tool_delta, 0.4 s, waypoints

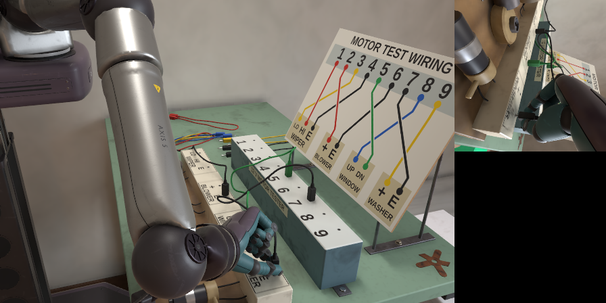R 69 413 475, 74 65 18, -13 -11 98, 0, tips 13 37 125, 16 58 127, 7 45 63, -10 42 57, -22 41 52. Base. Camera 489, 0 43 90, 100 0 0

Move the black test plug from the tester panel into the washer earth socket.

R490502492500500500509t502492499i500507498m500499506r500499505l500499504 B500500500
